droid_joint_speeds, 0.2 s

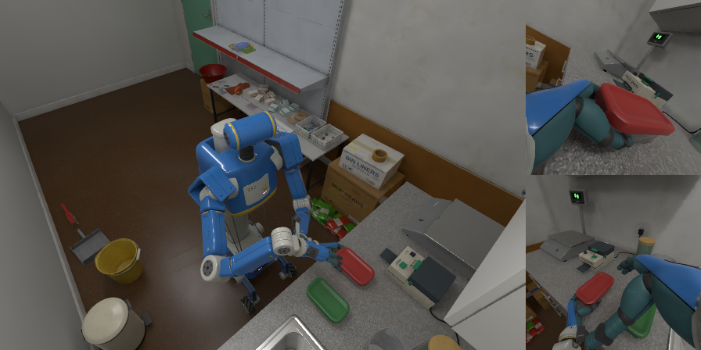R joints 60 44 -19 103 77 -81 54, 581 -49 1143, -16 59 -79, 96 26 0, 96, tips 15 -26 115, 21 118 116, 4 120 117. L joints 29 6 -39 98 -55 -96 148, 636 88 936, 97 0 -26, 0 -100 0, 69, tips 15 -5 124, 21 -90 125, 4 -89 125. Torso joints 561. Base. Camera 830 -550 2082, -53 44 -72, 64 77 0

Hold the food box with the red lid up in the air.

[0.00, 0.00, 0.00, 0.00, 0.00, 0.00, 0.00, 0.00, 0.000, 0.000, 0.000, 0.000, 0.000, 0.000, 0.000, 0.000, 0.000, 0.05, -0.01, 0.04, 0.08, 0.01, -0.05, -0.12, 0.43, 0.000, 0.000, 0.000, 0.000, 0.000, 0.000, 0.000, 0.000, 0.000, 0.000, 0.000, 0.000, 0.00]
